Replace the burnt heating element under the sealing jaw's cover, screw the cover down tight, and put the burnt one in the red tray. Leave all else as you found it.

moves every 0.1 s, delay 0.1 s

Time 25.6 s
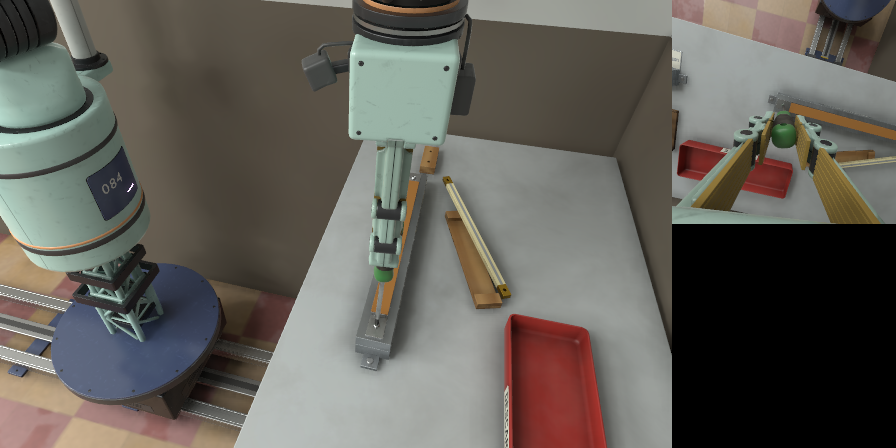C543 R516592347500600500521500598033e437438400

R500499499500543500500
R500500499500542500500
R500500500500542500500
R501500499500542500500
R500500499500542500500
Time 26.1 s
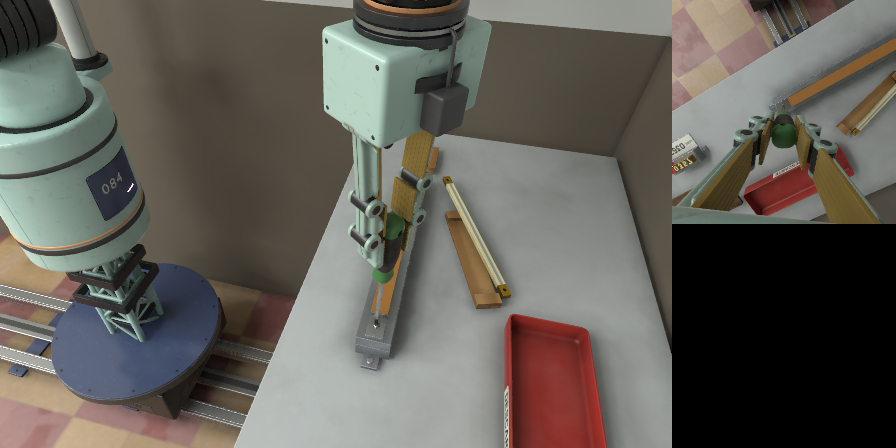C543 R516592346500600500587500549033e437438400

R500500499500543499500
R500500500500543499500
R500499500500543500500
R500500499500543500500
R499500499500542500500
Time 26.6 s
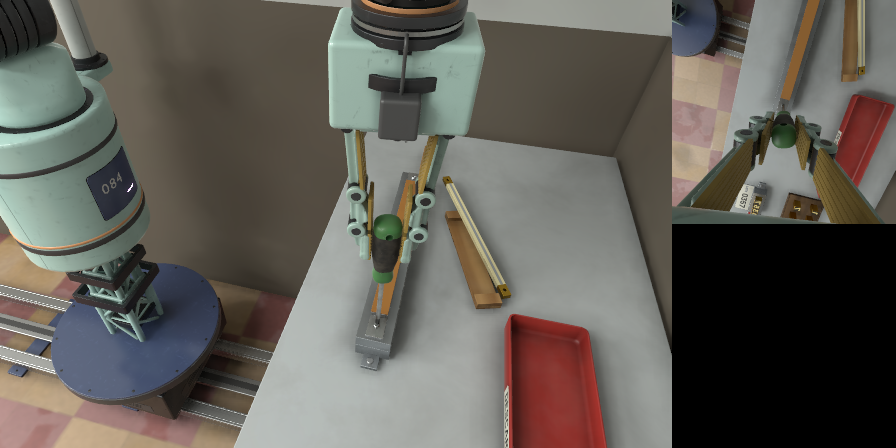C543 R516592346500600500598500481033e437438400

R499500499500542500500
R499500500500541500500
R499500500500534500500
R499500500500523500500
R500501500500508500500
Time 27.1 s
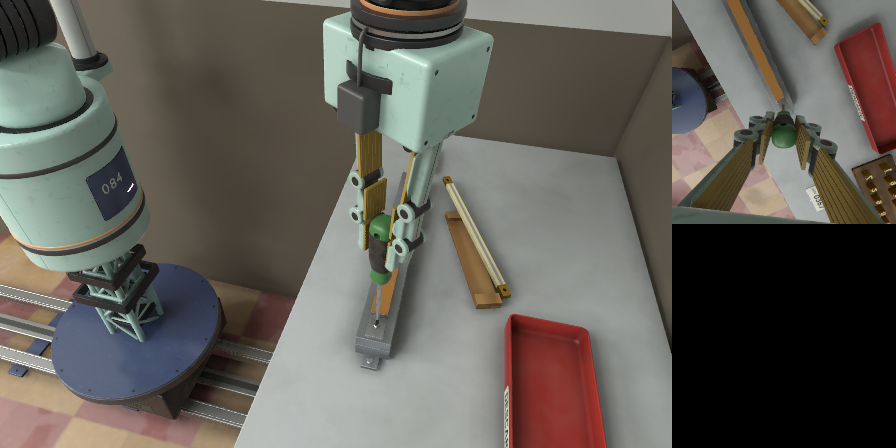C543 R516592346500600500564500423033e437438399

R501503500500495500500
R501503500500479500500
R501502500500466500500
R500502501500460500500
R500502501500459500500
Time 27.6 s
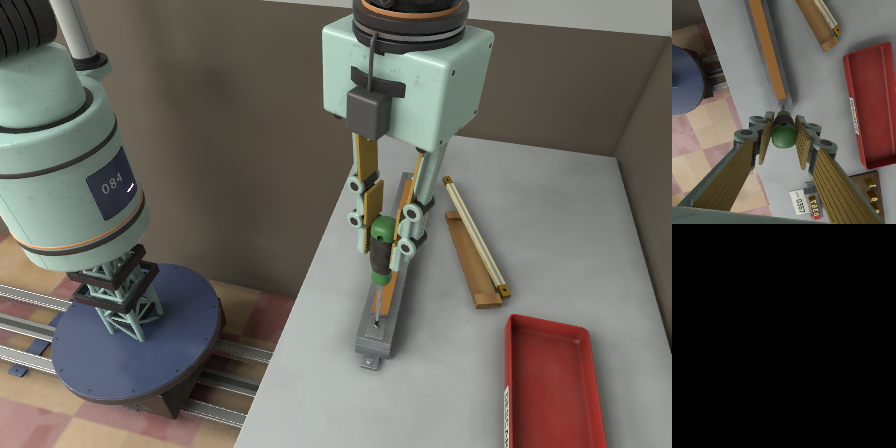C543 R516593346500600500583500445033e438438399

R500502501500459500500
R501502500500459500500
R500502501500459500500
R500502501500459500500
R500502501500459500500
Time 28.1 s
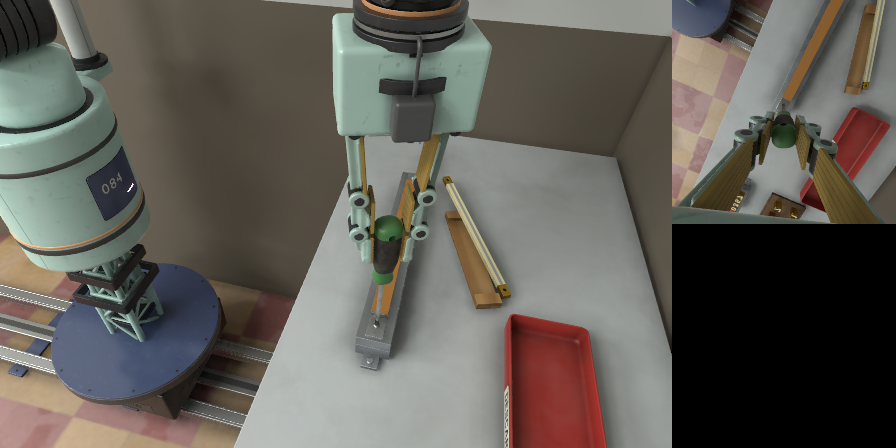C543 R516593346500600500599500514033e438438399

R500502500500459500500
R500502500501459500500
R500502501500459500500
R500502501500459500500
R500502501500459500500
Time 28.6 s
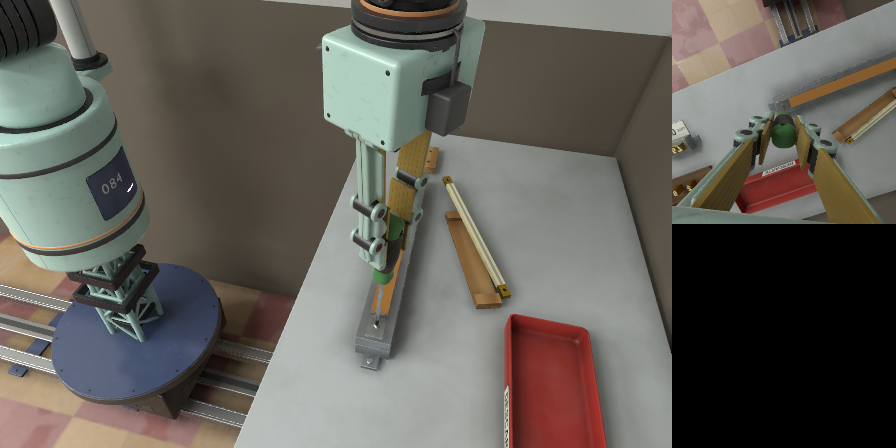C543 R516593346500600500564500577033e437438399

R500502500500459500500
R500502500500459500500
R499502501500459500500
R499502500500459500500
R499502500500459500500
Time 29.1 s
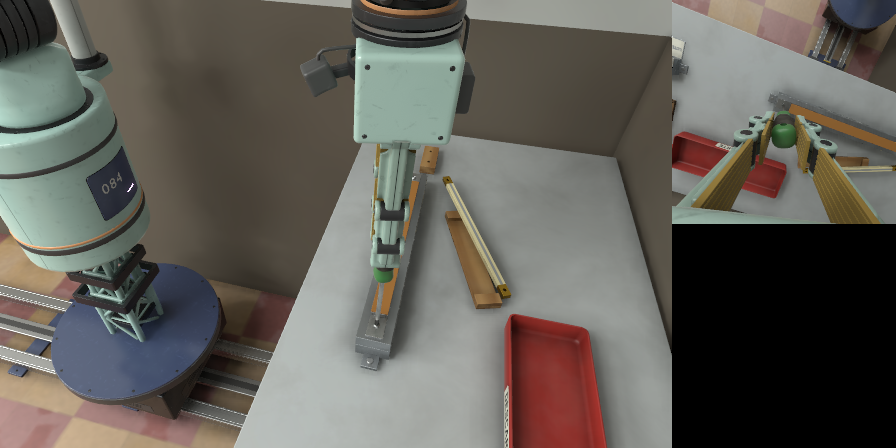C543 R516592347500600500497500600033e437438400

R499502500500459500500
R500502500500459501500
R500502500500459501500
R500502500500459501500
R499502500500459500500
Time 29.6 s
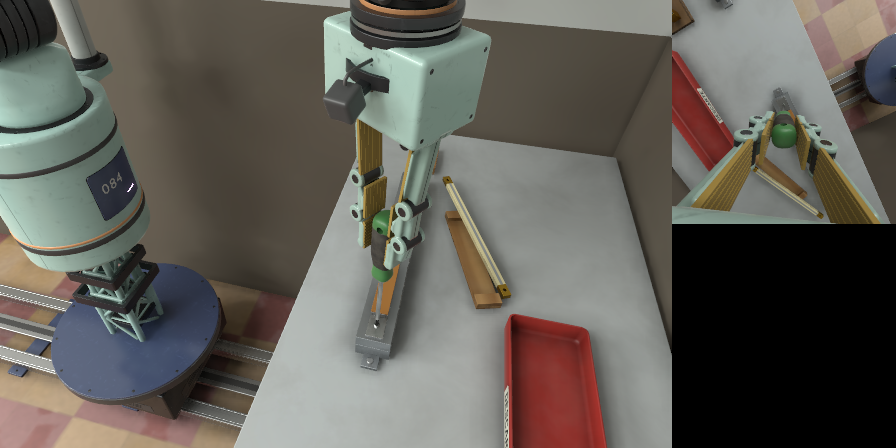C543 R516592347500600500431500572033e437438400

R498502499500458500500
R499502499500459500500
R500502499500459500500
R500502499500459500500
R500502499500459500500
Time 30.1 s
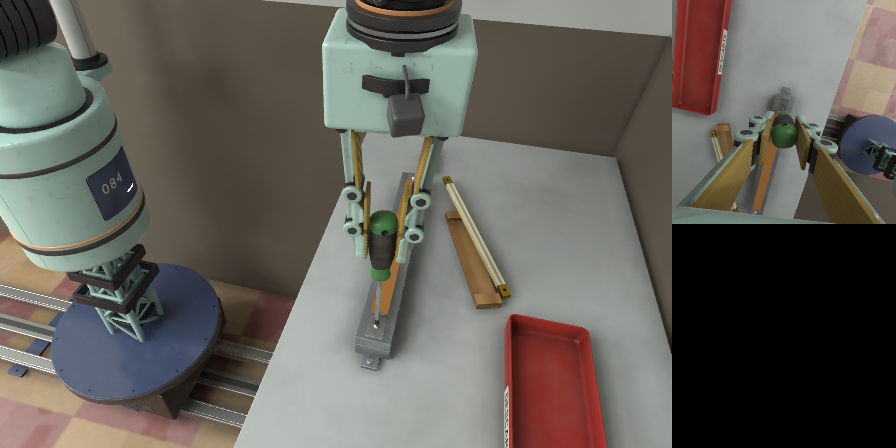C543 R515592347500600500400500507033e437438400

R500502499500459500500
R500502499500459500500
R500502499499460500500
R500502499499467500500
R500502500500476500500
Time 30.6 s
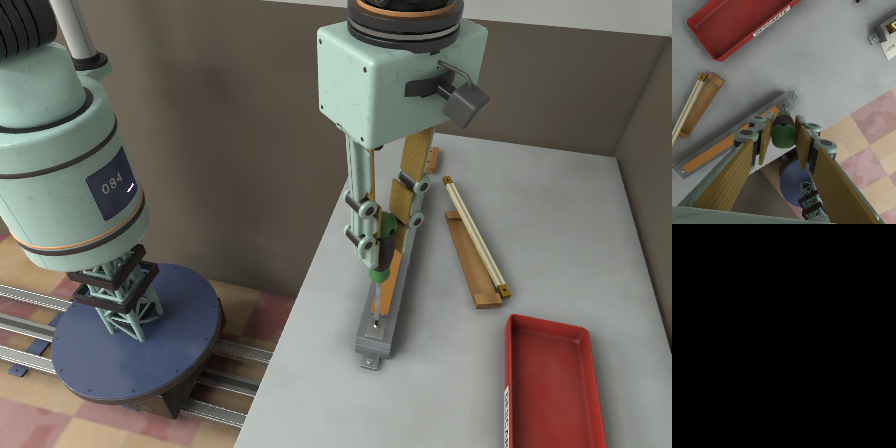C543 R515592346500600500420500440033e437438399

R500502500500486500500
hold
hold
hold
R500500500500506500500
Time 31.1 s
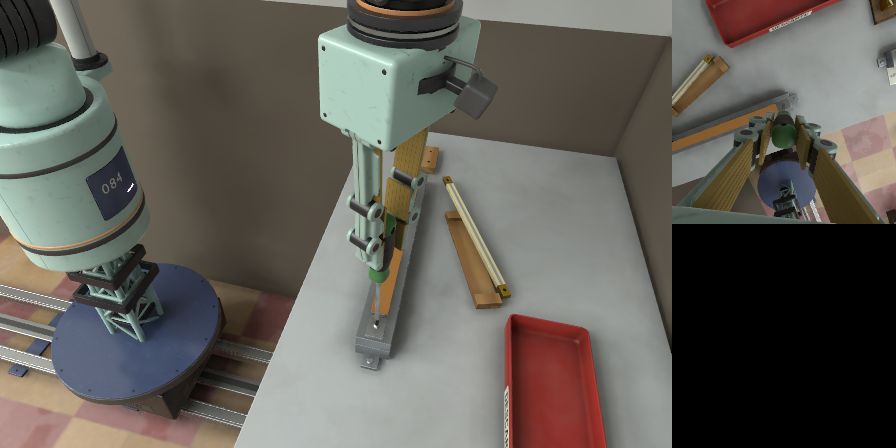C543 R515592346500600500431500427033e437438400

R500498500500515500500
R500498500500527500500
R500498500500537500500
R500500501500542500500
R500500501500542500500
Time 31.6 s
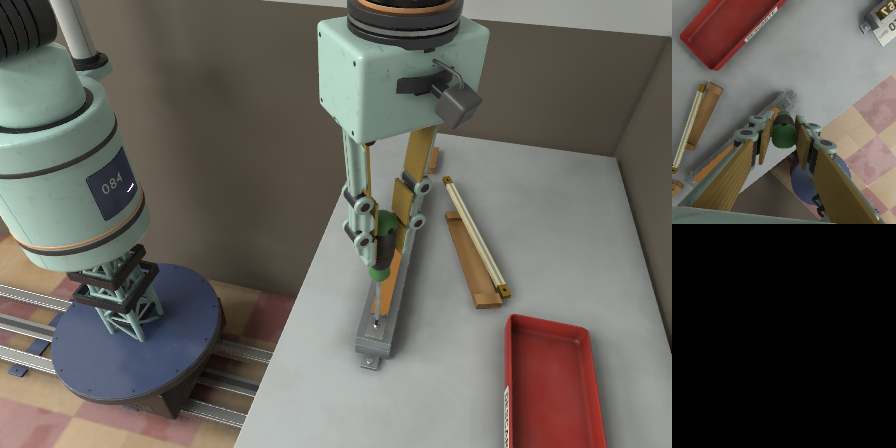C543 R515592346500600500407500463033e437437400

R501500501500542500500
R501499501500542500500
R500499501500543500500
R500500500500542500500
R501500500500542500500
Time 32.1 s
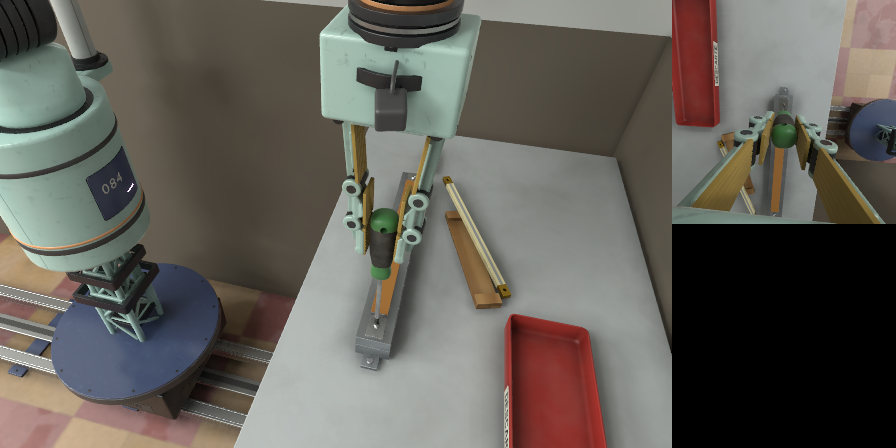C543 R515592347500600500408500538033e437437400

R501500500500543500500
R501500501500543500500
R501500500500543500500
R501500500500542500500
R500499500500542500500
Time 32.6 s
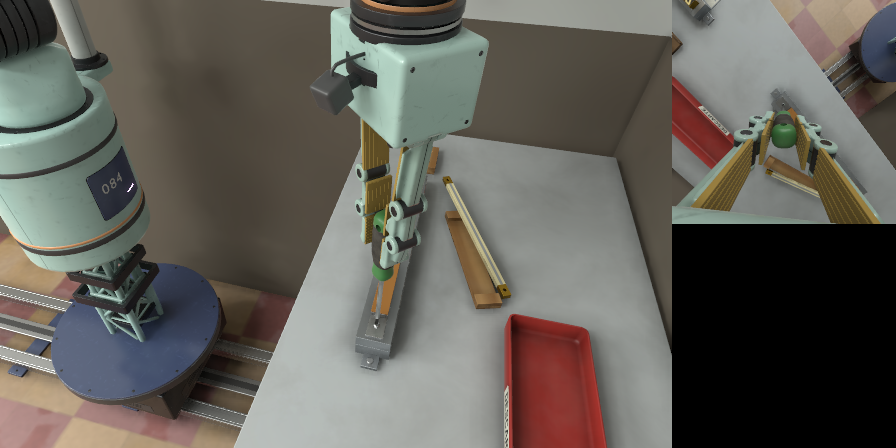C543 R516592347500600500461500592033e437437400

R500500500500542500500
R501500500500542500500
R501500499500543500500
R501499499500543500500
R500500499500543500500
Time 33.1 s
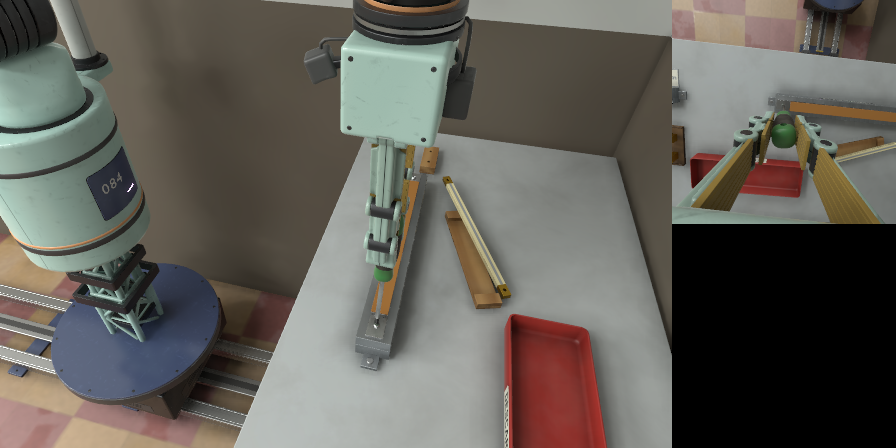C543 R516592347500600500543500590033e437438400

R500500500500542500500
R500500500500542500500
R500499500500543500500
R500500499500543500500
R500500499500542500500
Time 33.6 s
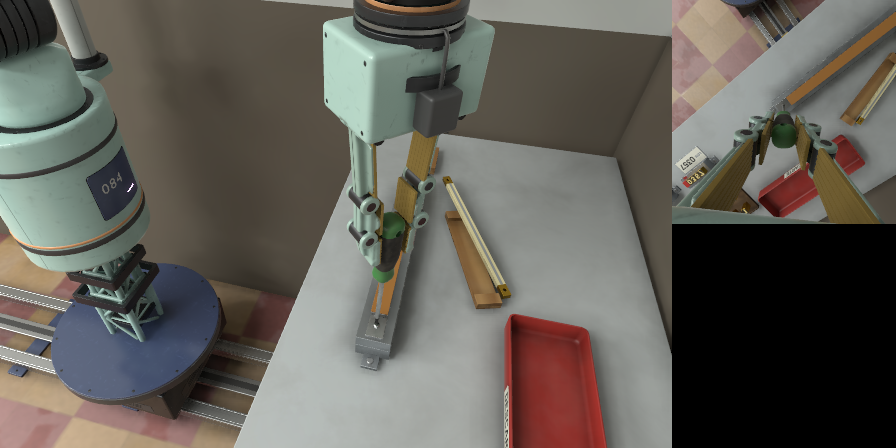C543 R516592346500600500591500541033e437438400

R500500499500542499500
R500500499500543499500
R499499499500543500500
R499500499500542500500
R499500500500542500500
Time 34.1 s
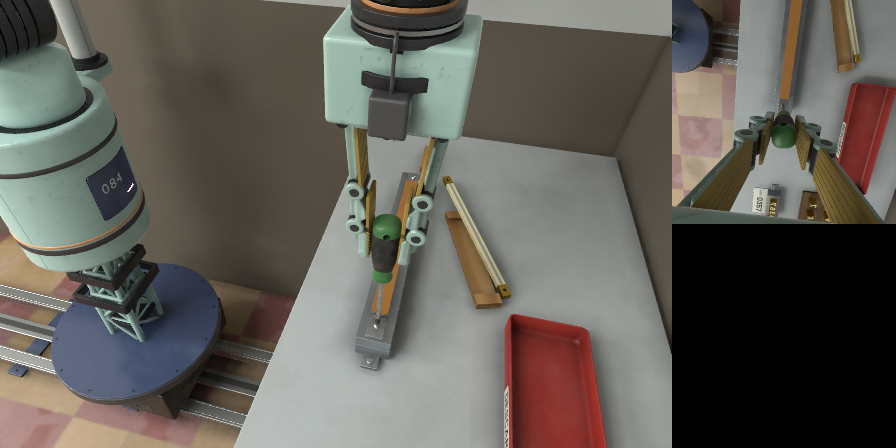C543 R516592346500600500594500466033e437438399

R499500500500541500500
R500499500500534500500
R500500500500524500500
R500502500500509500500
R500503500500494500500
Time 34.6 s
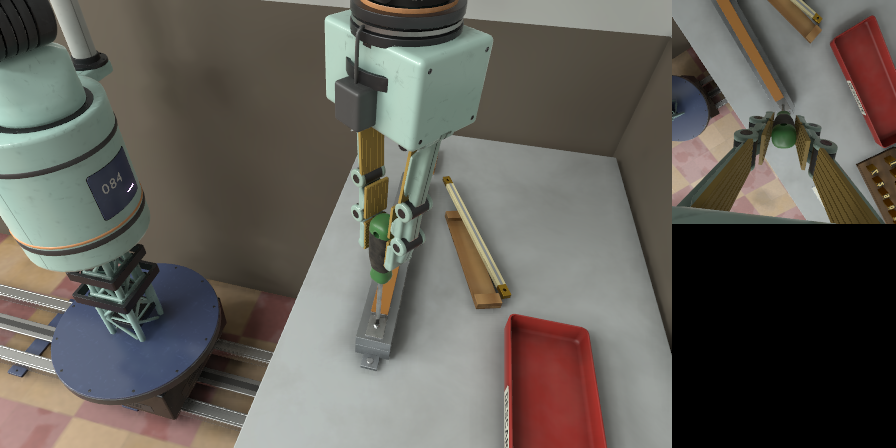C543 R516592346500600500559500420033e437438399

R501503500500478500500
R501502500500466500500
R501502501500461500500
R500501501500459500500
R500502501500459500500
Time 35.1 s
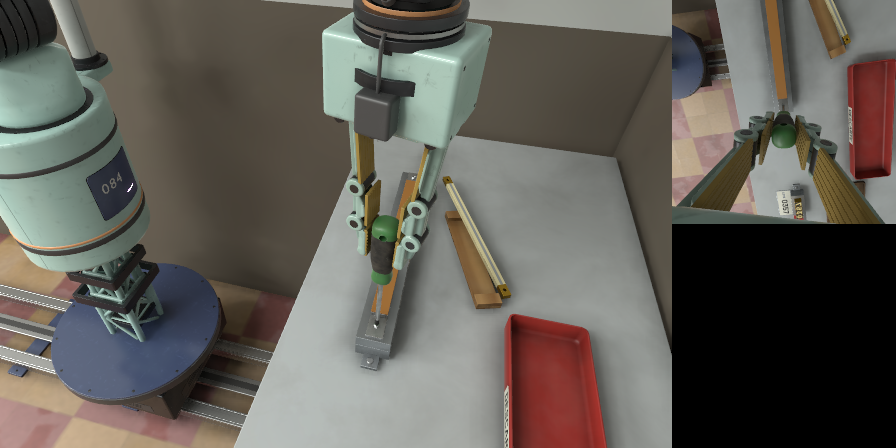C543 R516592346500600500590500457033e438438399

R500502500500459500500
R501502500501459500500
R500502500500459500500
R500502501500459500500
R500502501500460500500
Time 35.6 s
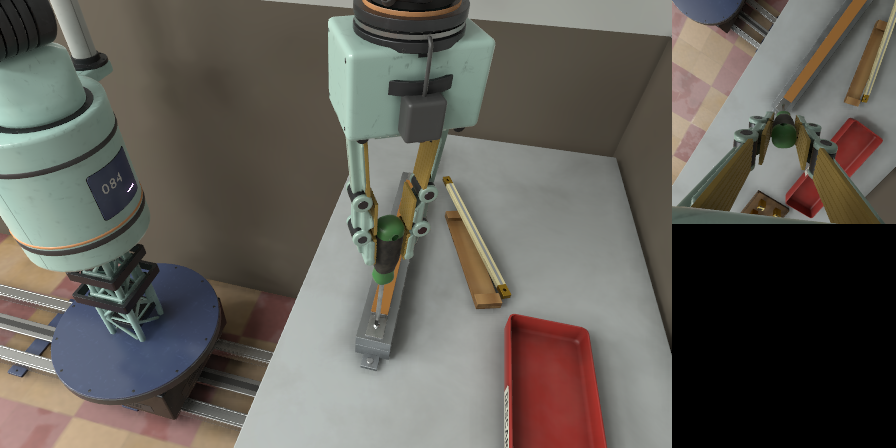C543 R516592346500600500596500529033e438438399

R500502501500460500500
R500502501500459500500
R500502501500459500500
R500502501500459500500
R500502500500459500500
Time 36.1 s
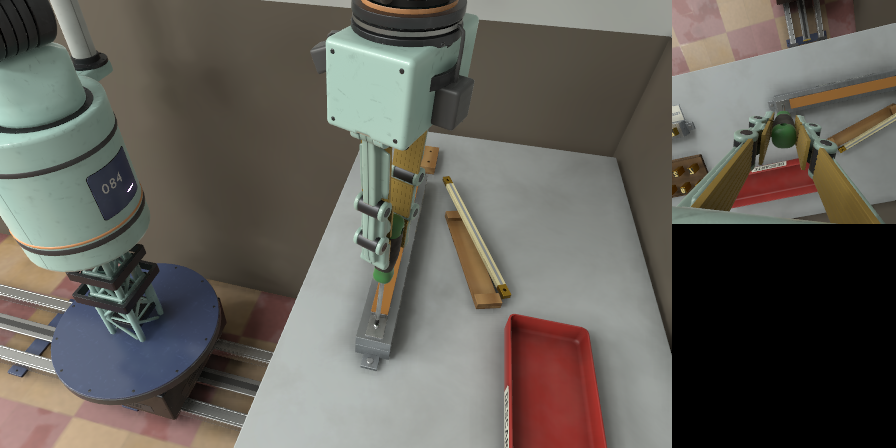C543 R516592347500600500552500586033e437438400

R499501500500459500500
R499502500500460500500
R499502500500460500500
R499502500500459500500
R500502500500459501500
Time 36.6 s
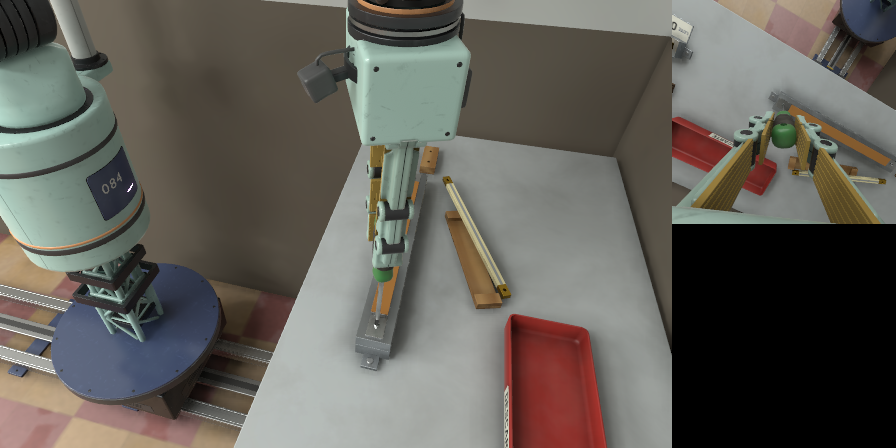C543 R516592347501600500482500598033e437437400

R500502500500459501500
R500501500500460500500
R499502500500459500500
R499502499500459500500
R499502499500460500500
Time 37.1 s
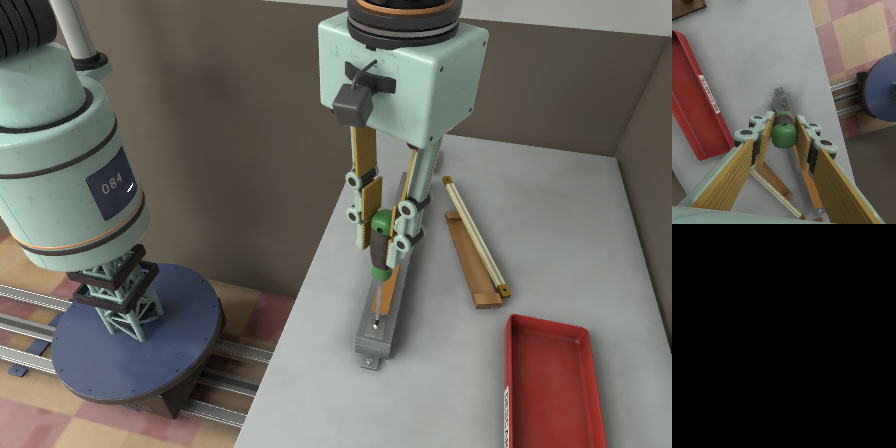C543 R516592347500600500420500560033e437437400

R500502499500460500500
R500502499499460501500
R500501499499459501500
R500502499499459500500
R499502499500459500500
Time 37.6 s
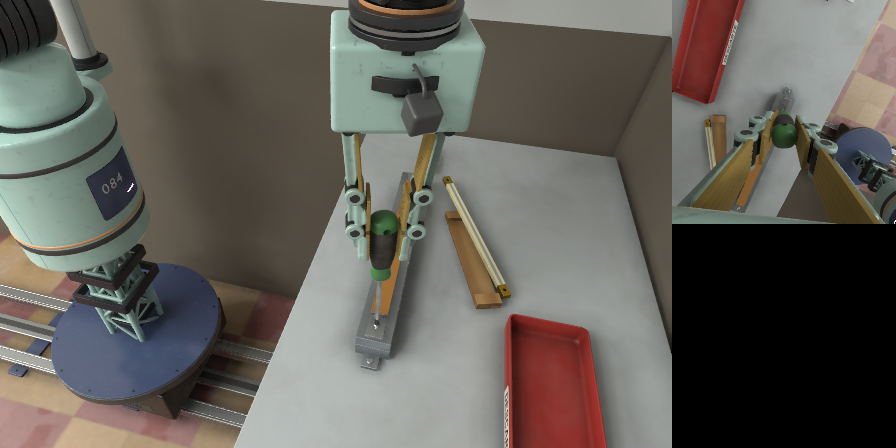C543 R515592346500600500400500492033e437438400

R500502499500460500500
R500502499500461500500
R500502499500467500500
R500502500500476500500
R501502500500487500500
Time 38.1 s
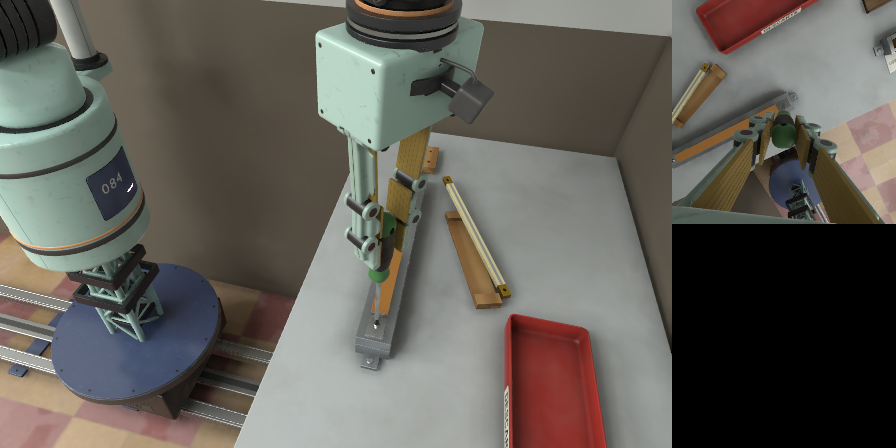C543 R515592346500600500426500433033e437438399

hold
hold
hold
R500500500500507499500
R500498500500516500500
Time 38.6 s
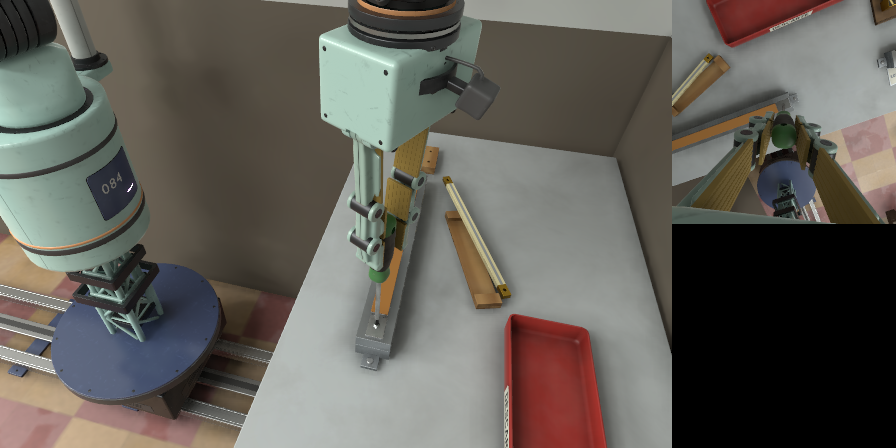C543 R515592346500600500431500428033e437438399

R500498501500528500500
R500498501500537500500
R500499501500541500500
R500499501500542500500
R501500501500542500500
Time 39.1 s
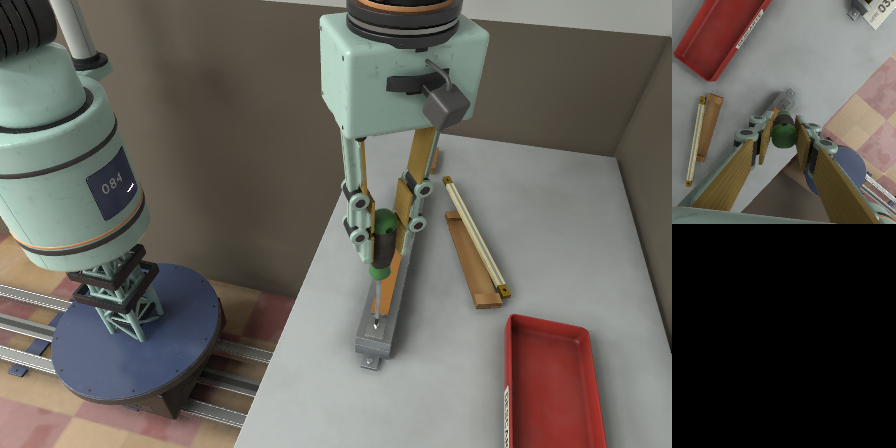C543 R515592346500600500401500485033e436437400

R501500501500542500500
R501500500500543500500
R500500500500543500500
R500500500500542500500
R500500501500542500500
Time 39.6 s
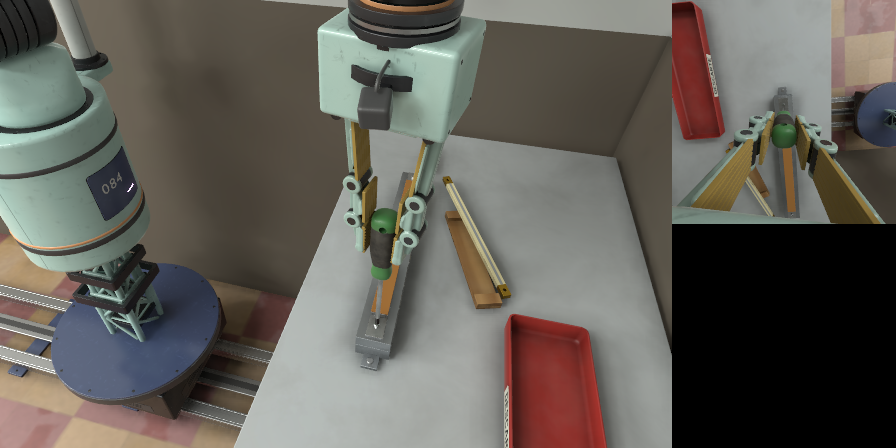C543 R516592347500600500415500552033e437437400

R501500500500542500500
R501499500500542500500
R501499500500543500500
R501500500500543500500
R501500500500543500500
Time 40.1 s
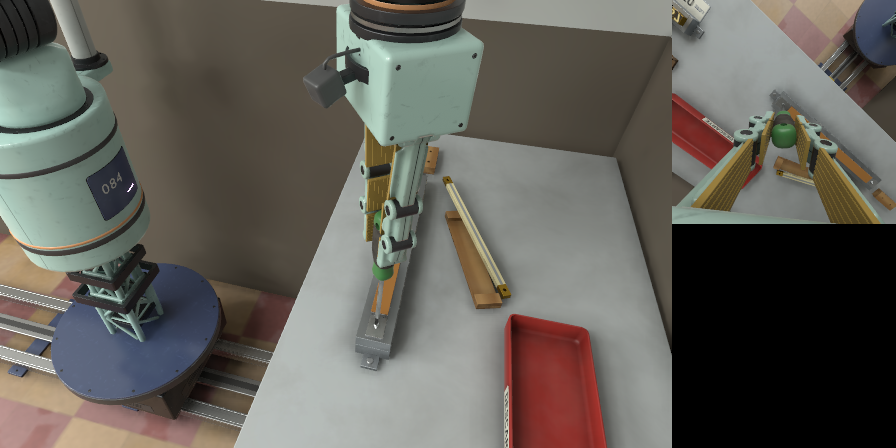C543 R516592347500600500475500597033e437437400

R501500500500542500500
R500500500500542500500
R500500499500542500500
R500500499500543500500
R501499499500543500500
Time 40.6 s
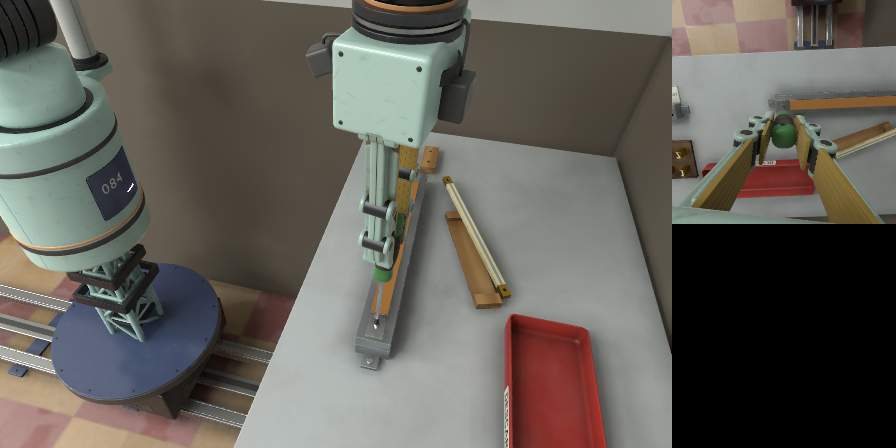C543 R516592347500600500550500587033e437438400

R500500499500543500500
R500500499500542500500
R500500499500542499500
R500499499500543499500
R499499500500543500500
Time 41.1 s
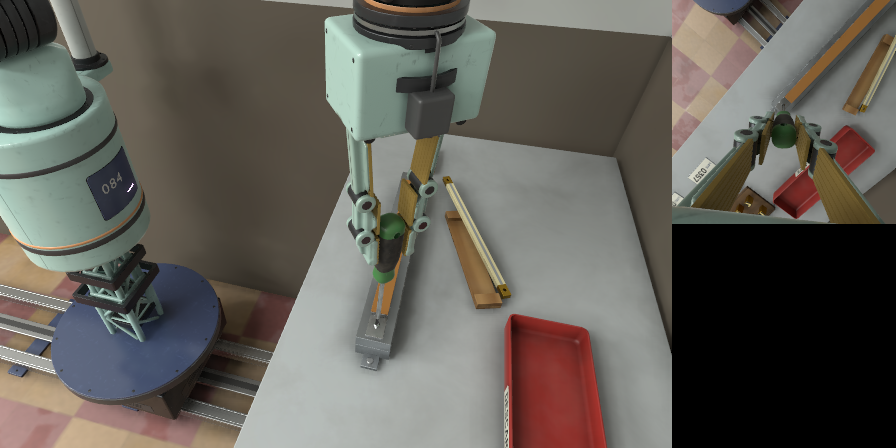C543 R517592346500600500596500527033e437438400

R499500500500542500500
R500500500500542500500
R500500499500543500500
R500500499500543500500
R499500500500541500500
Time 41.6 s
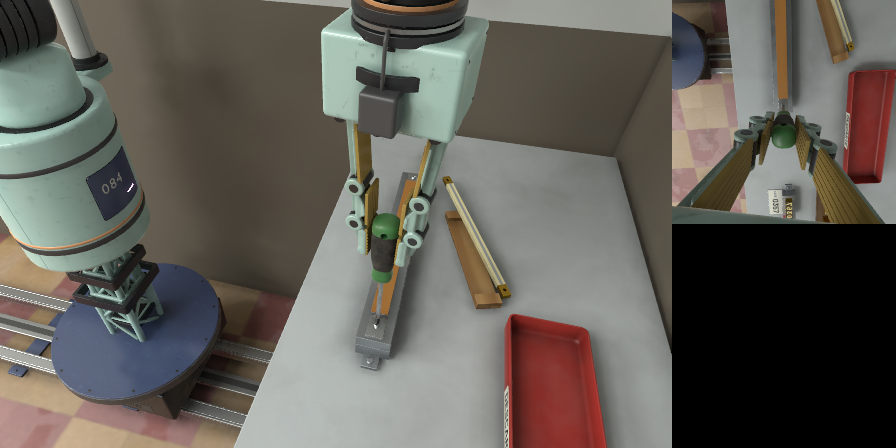C543 R516592346500600500588500452033e437438400

R499500500500533500500
R499500500500523500500
R500502500500509500500
R500503500500495500500
R501502500500478500500
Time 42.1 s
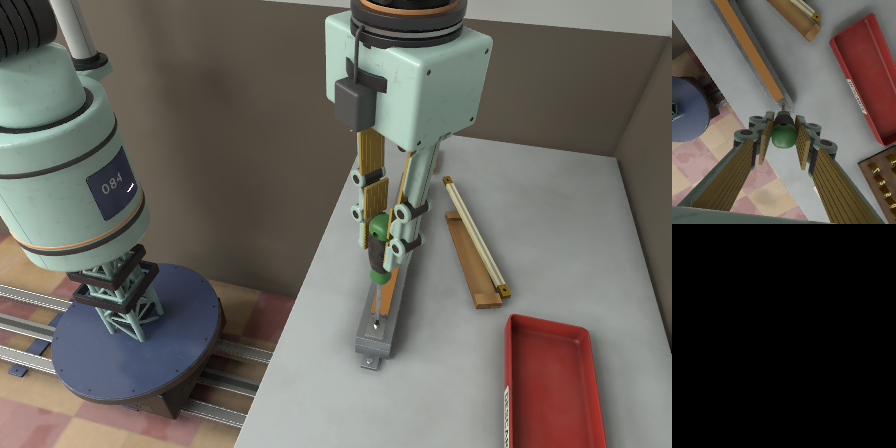C543 R516592346500600500561500421033e437438399

R501502500500466500500
R501501500500460500500
R500501501500459500500
R500501501500459500500
R500501501500459500500
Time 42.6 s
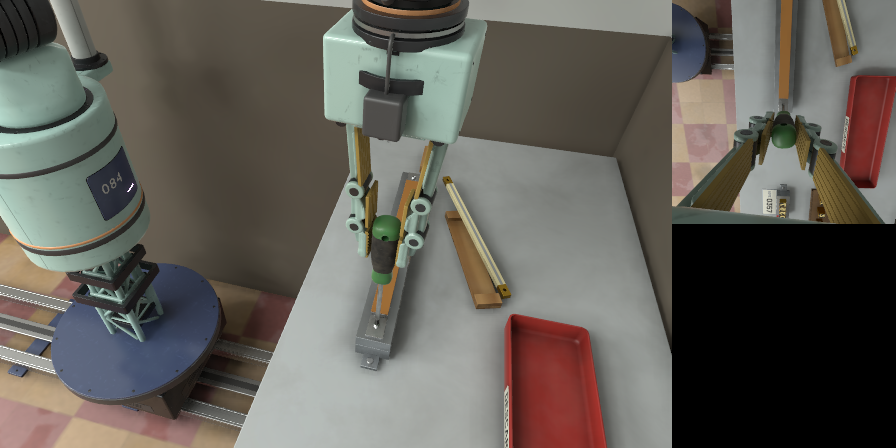C543 R516592346500600500596500471033e437438399

R501501500501459500500
R501501500501460500500
R500501500500460500500
R500501502500460500500
R500501501500459500500
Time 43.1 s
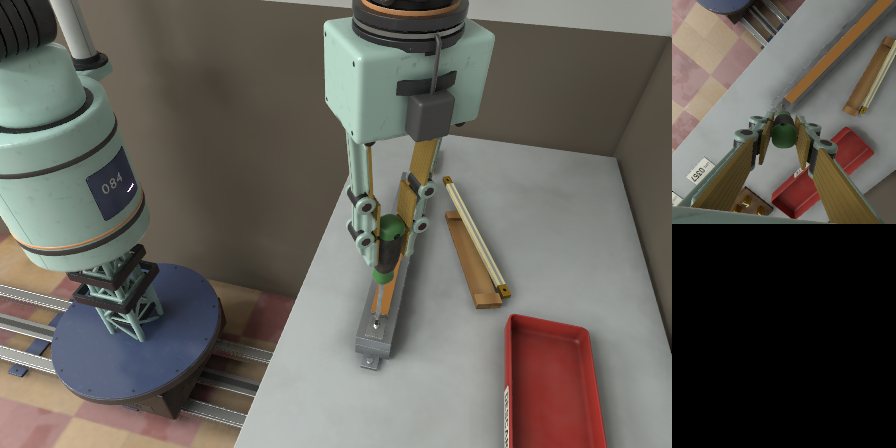C543 R516592346500600500587500549033e437438400

R500501501500460500500
R500501501500460500500
R500501501500460500500
R500501500500460501500
R500501500501460500500
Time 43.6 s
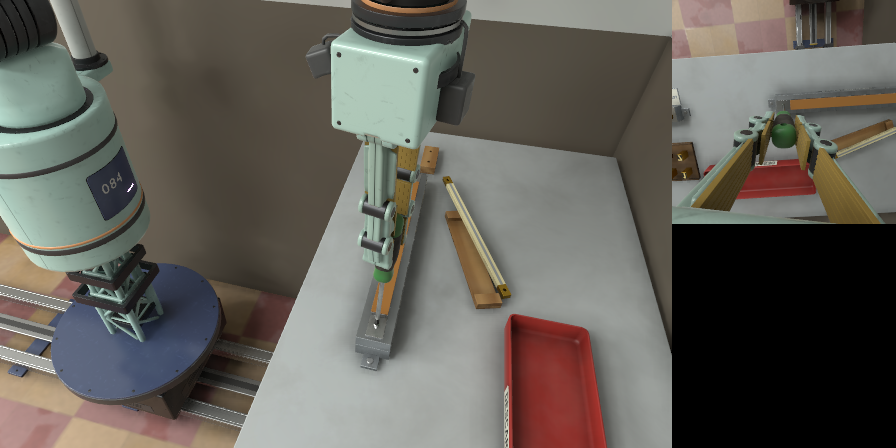C543 R516592347500600500538500592033e437438400

R499501500500460500500
R499501500500460500500
R499501501500460500500
R499501500500459500500
R500501500500460500500
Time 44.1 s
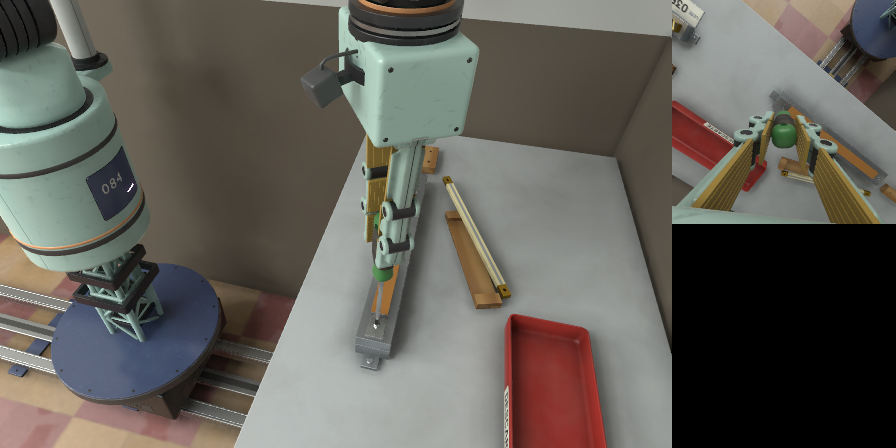C543 R516592347500600500467500594033e437437400

R500502500500460501500
R500501499500460501500
R499501500500460500500
R499501499500460500500
R499501499500459500500
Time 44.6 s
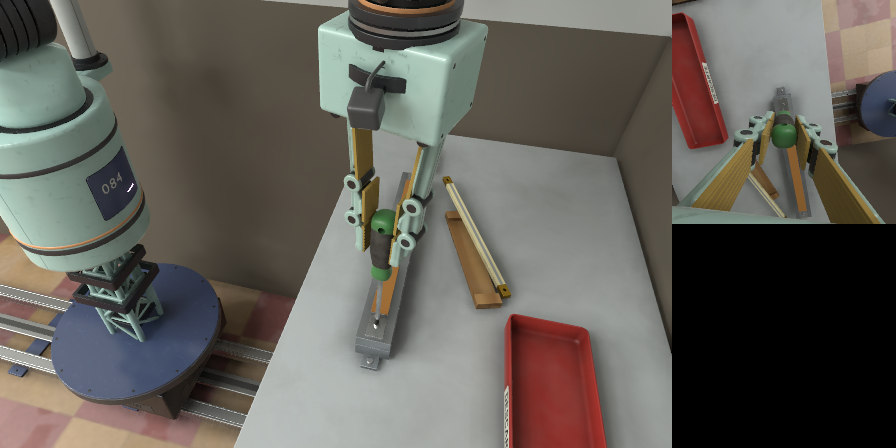C543 R515592347500600500409500542033e437437400

R500502499500459501500
R500502499500460500500
R500501500499460500500
R500501499499460500500
R500501499500460500500
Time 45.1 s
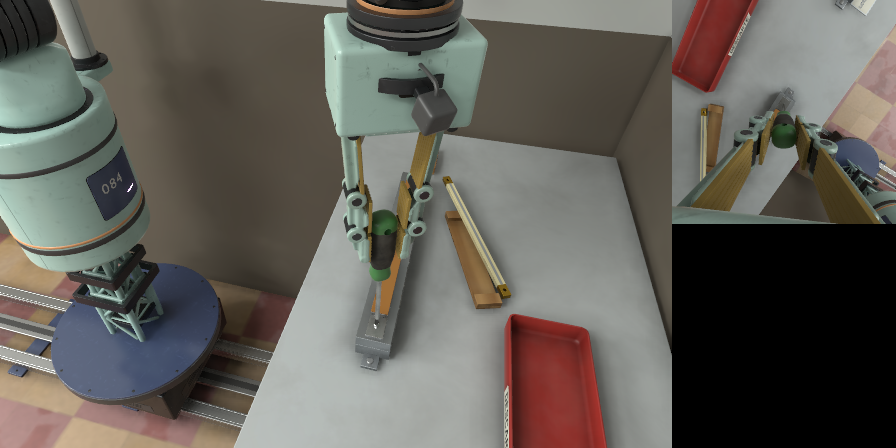C543 R515592346500600500403500477033e437438400

R500501499500461500500
R500502499500467500500
R500502500499476500500
R500502500500487500500
R500502500
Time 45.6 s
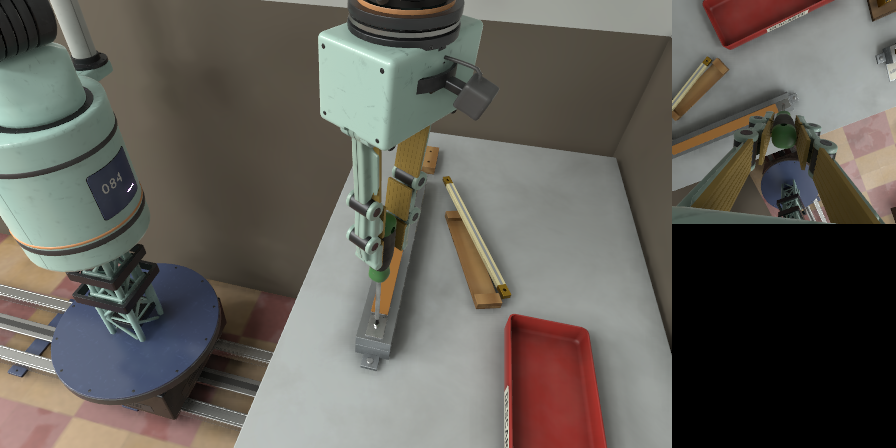C543 R515592346500600500431500427033e437438399

hold
hold
R500500500500507500500
R500498501500516500500
R500498501500528500500
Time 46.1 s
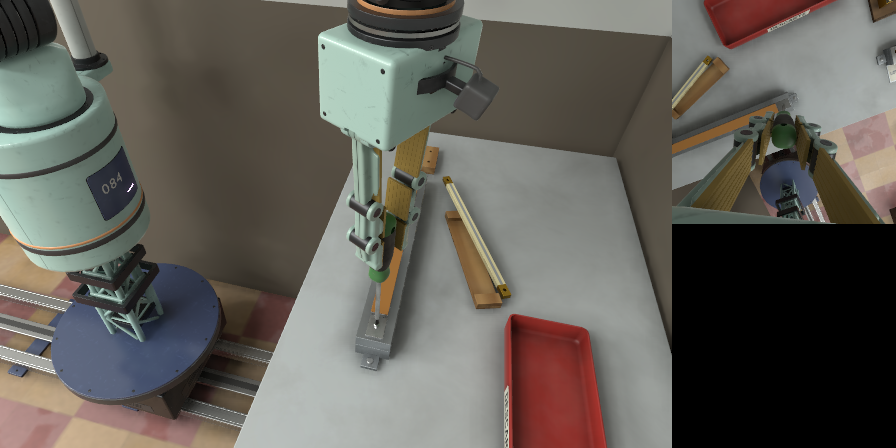C543 R515592346500600500427500431032e437438399

R500498501500537500500
R500499500500542500500
R500499501500543500500
R501500501500542500500
R501500501500542500500
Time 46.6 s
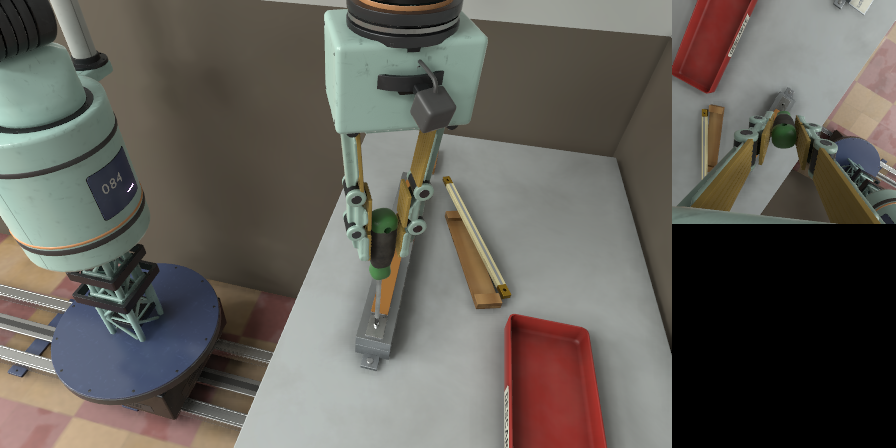C543 R515592347500600500400500501032e436437400

R501500500500542500500
R500499500500542500500
R500500501500543500500
R501500501500543500500
R501500500500542500500
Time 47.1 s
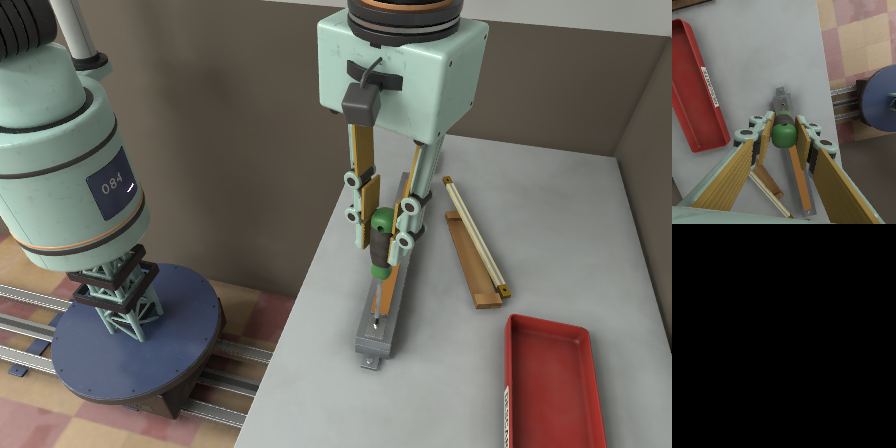C543 R516592347500600500424500565032e437437400

R501500500500542500500
R501500500500542500500
R501499500500543500500
R501499499500543500500
R500500499500543500500
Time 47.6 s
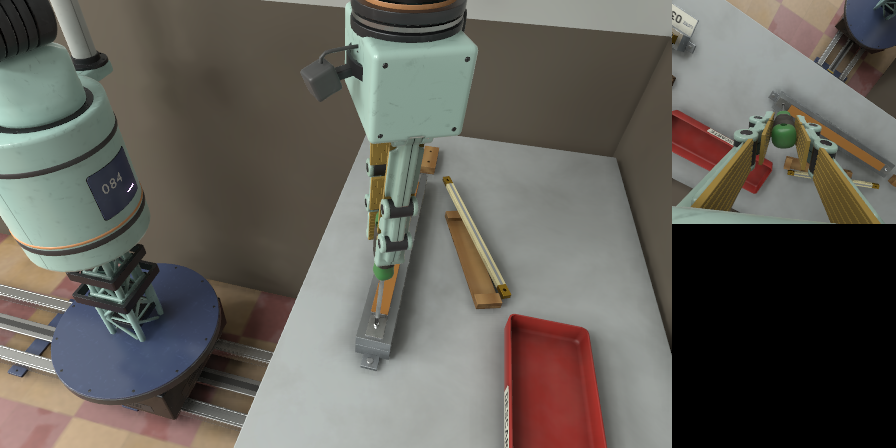C543 R516591347500600500499500600032e437437400

R500500500500542500500
R500500500500542500500
R501499500500542500500
R501500499500542500500
R500500499500543500500
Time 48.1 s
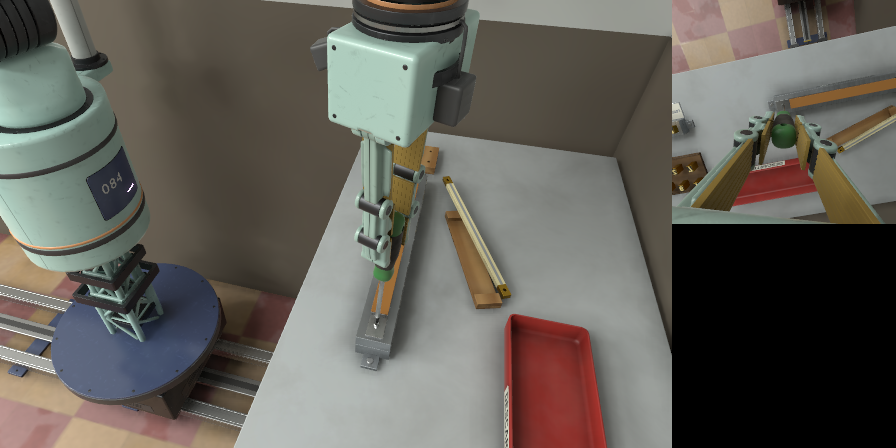C543 R517591347500600500568500573032e437438400

R500500499500543500500
R500500499500542500500
R500500499500542500500
R499500499500543500500
R499499499500543499500
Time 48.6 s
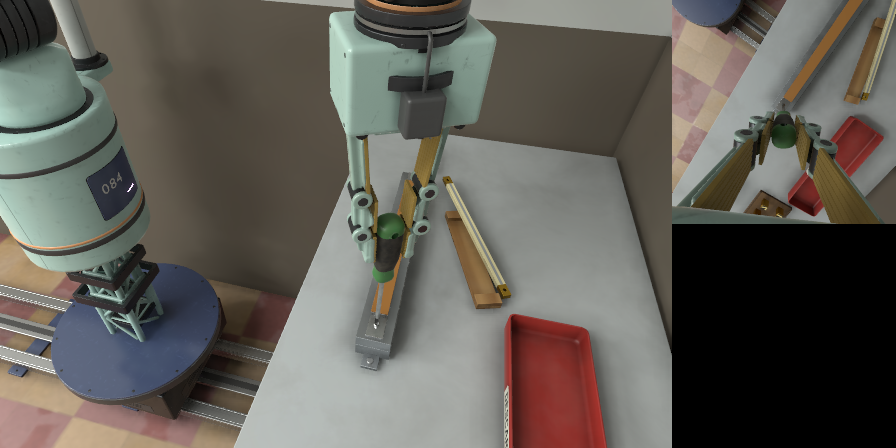C543 R516592346500600500599500512032e437438400

R500500499500543499500
R500500500500543500500
R499500500500542500500
R499500500500541500500
R499499500500533500500
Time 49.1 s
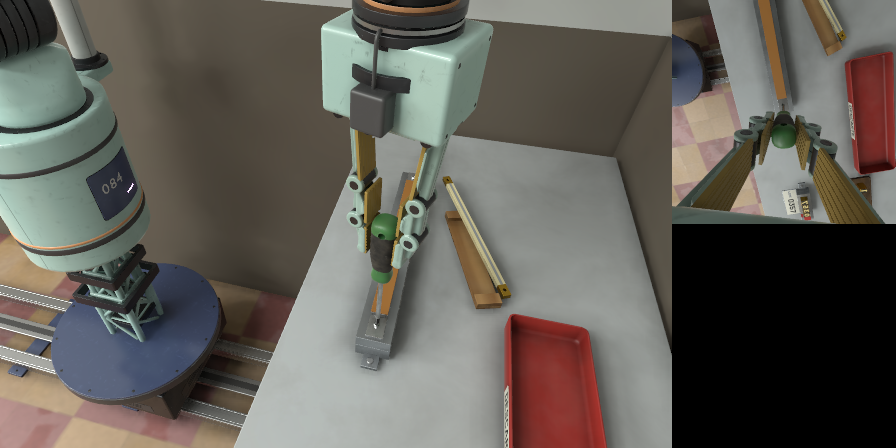C543 R516592346500600500579500439032e437438400

R500500500500523500500
R500502500500509500500
R500503500500495500500
R501503500500478500500
R501502500500466500500
